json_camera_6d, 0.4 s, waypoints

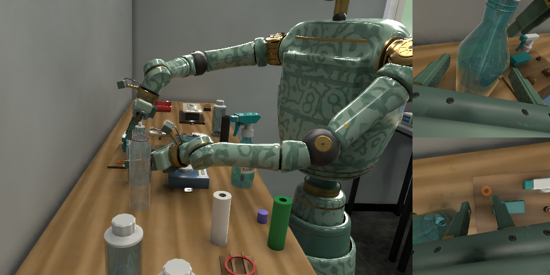R -245 -13 1013, -45 88 17, -22 -29 93, 38. L -189 59 920, -86 9 50, 47 -25 85, 99. Base. Camera 427, 7 -95 -31
{"right": {"position": [-0.245, -0.013, 1.013], "rotation": [-0.867, -0.379, -0.324, -0.221, -0.291, 0.931], "gripper": 0.038}, "left": {"position": [-0.189, 0.059, 0.920], "rotation": [-0.203, -0.964, -0.174, 0.471, -0.252, 0.846], "gripper": 0.099}, "base": [0.000, 0.000, 0.000]}

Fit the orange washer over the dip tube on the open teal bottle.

{"right": {"position": [-0.257, 0.019, 1.034], "rotation": [-0.752, -0.406, -0.520, -0.418, -0.316, 0.852], "gripper": 0.038}, "left": {"position": [-0.189, 0.059, 0.920], "rotation": [-0.203, -0.964, -0.174, 0.470, -0.252, 0.846], "gripper": 0.099}, "base": [0.000, 0.000, 0.000]}
